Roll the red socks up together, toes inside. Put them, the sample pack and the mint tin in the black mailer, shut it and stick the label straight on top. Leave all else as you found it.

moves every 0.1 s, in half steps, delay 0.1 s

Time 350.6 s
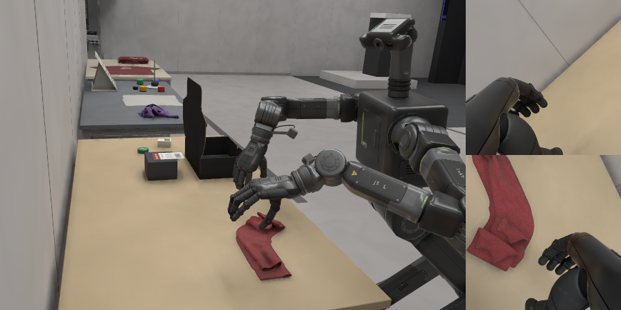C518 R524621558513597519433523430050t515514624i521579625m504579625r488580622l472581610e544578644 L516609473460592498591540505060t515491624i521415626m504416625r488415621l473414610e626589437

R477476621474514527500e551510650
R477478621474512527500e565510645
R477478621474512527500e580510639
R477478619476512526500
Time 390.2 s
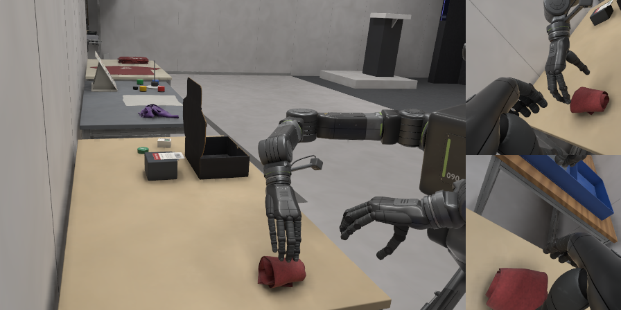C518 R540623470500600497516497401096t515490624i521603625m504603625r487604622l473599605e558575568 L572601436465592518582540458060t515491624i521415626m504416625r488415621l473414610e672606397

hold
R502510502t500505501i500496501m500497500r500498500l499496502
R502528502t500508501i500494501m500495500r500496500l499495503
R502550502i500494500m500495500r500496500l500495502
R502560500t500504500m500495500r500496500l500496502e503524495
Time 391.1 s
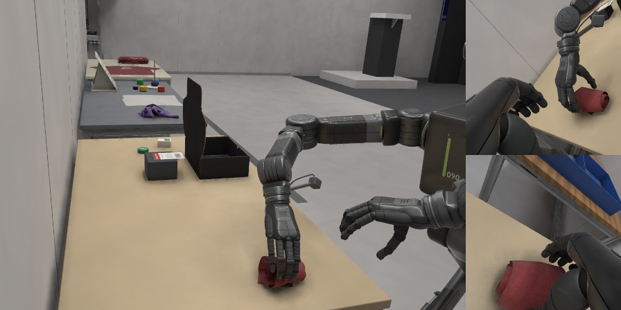C518 R540637470501600497516497401079t515500625i521594626m504594625r487596622l472589609e559581567 L572601437465592518582540458060t515491624i521415626m504416625r488415621l473414610e672606397

R502518500i500496500m500495500r500495500l500495500
Rt499504500i500496500m500495500r500495500l500495500
Rt499504500i500496500m500495500r500495500l500494500
Ri500496500m500495500r500495500l500495500
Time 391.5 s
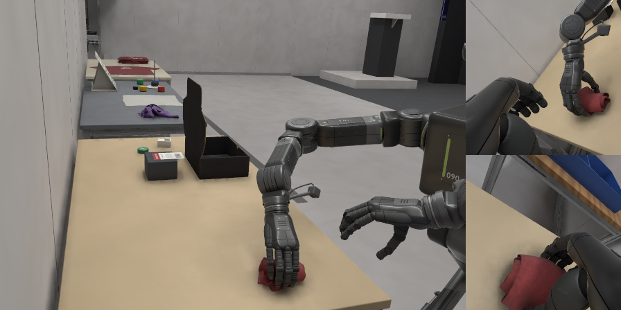C518 R540642470500600497516497401069t515504625i521589626m504588625r487590622l472581609e559583567 L572601437465592518582540458060t515491624i521415626m504416625r488415621l473414610e672606397

R500500502t500504500i500496500m500495500r500495500l500495500
Rt500504500i500496500m500495500r500495500l500495500
Rt500504500i500495500m500495500r500495500l500495500
R502498500t500504500i500495500m500495500r500495500l500495500
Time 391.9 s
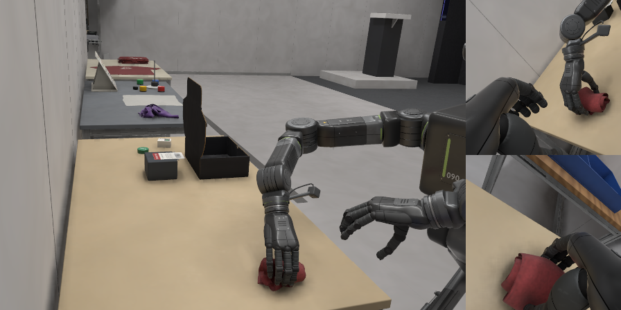C518 R540642470500600497516497401061t515507625i521584625m504582625r487584622l472574609e559583567 L572601437465592518582540458060t515491624i521415626m504416625r488415621l473414610e672606397

Rt500505500i500495500m500495500r500495500l500495500
Rt500505500i500495500m500495500r500495500l500495500
Rt500505500i500495500m500495500r500495500l500495500
Rt500505500i500495500m500495500r500495500l500495500
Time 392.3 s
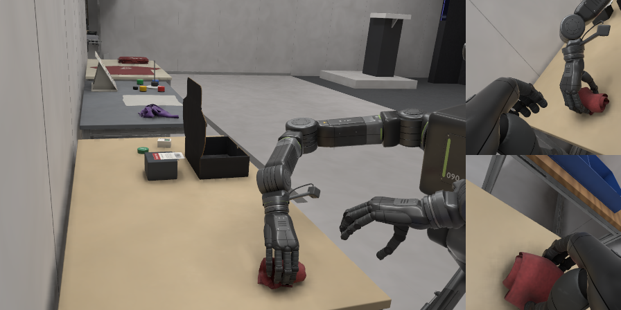C518 R540642470500600497516497401051t515511625i521578626m504577626r488578622l472568609e559583567 L572601437465592518582540458060t515491624i521415626m504416625r488415621l473414610e672606397

Rt500506500i500494500m500495500r500495500l500495500
Rt500506500i500494500m500494500r500495500l500495500
Rt500506500i500494500m500494500r500495500l500495500
Rt500506500i500494500m500494500r500495500l500495500
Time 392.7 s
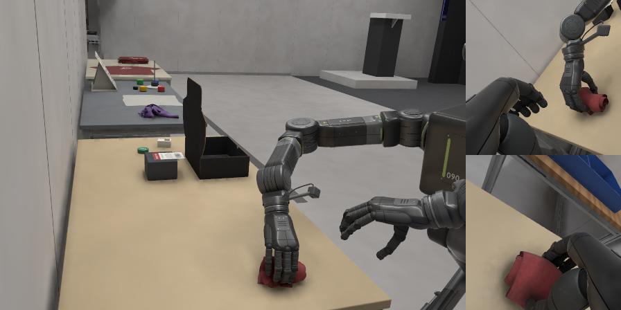C518 R540642470500600497516497401041t515515625i521571626m504571626r487572622l472561609e559583567 L572601437465592518582540458060t515491624i521415626m504416625r488415621l473414610e672606397

Rt500507500i500494500m500494500r500494500l501495500
Rt499508500i500494500m500494500r500494500l501495500
Rt499508499i500493499m500493499r500494500l500495500
Rt500509499i500493499m500493499r500494500l500495500
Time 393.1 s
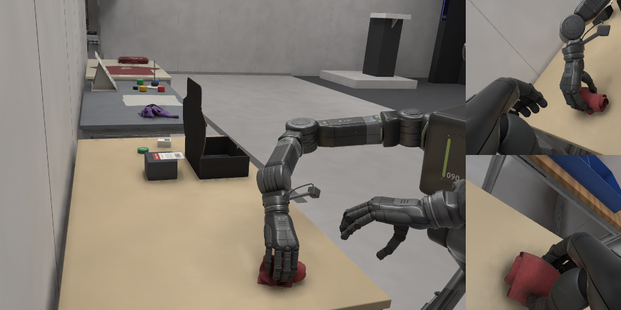C518 R540642470500600497516497401031t515519625i521565626m504565626r487565622l473555609e559583567 L572601437465592518582540458060t515491624i521415626m504416625r488415621l473414610e672606397

Rt500509499i500493499m500493499r500494500l500495500
Rt500503500m500494500r500494499
Ri500494500m500494500r500493499
Ri500494500m500493499r500494499
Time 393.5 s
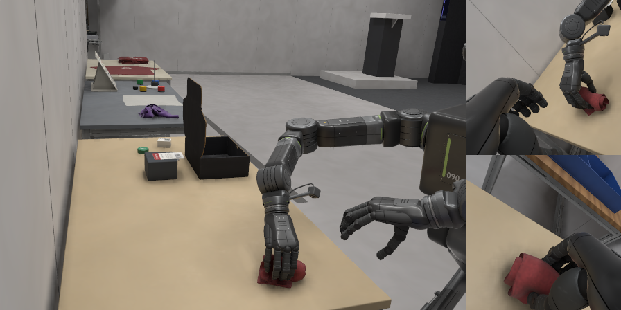C518 R540642470500600497516497401022t515522625i521559626m504559626r487559622l472549609e559583567 L572601437465592518582540458060t515491624i521415626m504416625r488415621l473414610e672606397

Ri500493499m500492498r500494500
Ri500491499m500492499r500494500
Rm500493499r500494500
Ri500492498m500493499r501495499
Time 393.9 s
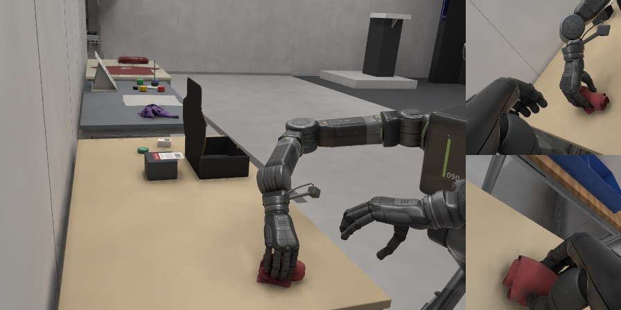C518 R540642470500600497516497401020t515519625i521555626m504553627r487552622l472549609e559583567 L572601436465592518582540458060t515491624i521415626m504416625r488415621l473414610e672606397

Rt500515498i500494498m500496498
Rt501523496i499492497m501495497
Rt501530494i498489496m501494496
Rt501528493i498488495m501493496
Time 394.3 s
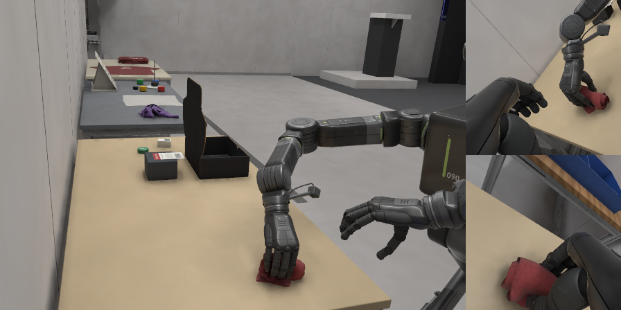C518 R540642470500600497516497401017t515520625i522552626m504551627r488549622l472549609e559583567 L572601436465592518582540458060t515491624i521415626m504416625r488415621l473414610e672606397

Rt501527493
Ri500487495m501492496
Rt502526493
Rr500497499
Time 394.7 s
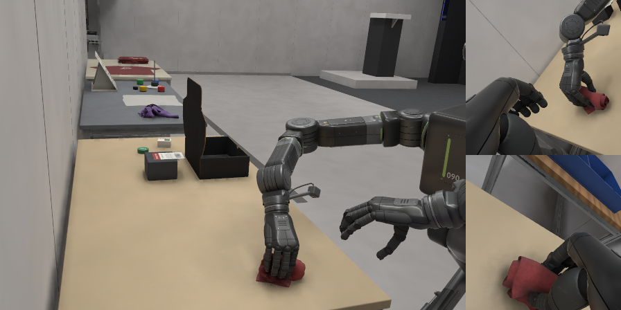C518 R540642470500600497516497401014t515523625i521553626m504551626r487550622l472549609e559583567 L572601437465592518582540458060t515491624i521415626m504416625r488415621l473414610e672606397

Rr500496498
R502498502i497487495 L506498497500498500500
R502490502r501496498 L511500490500496498500
R502474502 L521504480499488496500
R502448500 L535510466497482492500
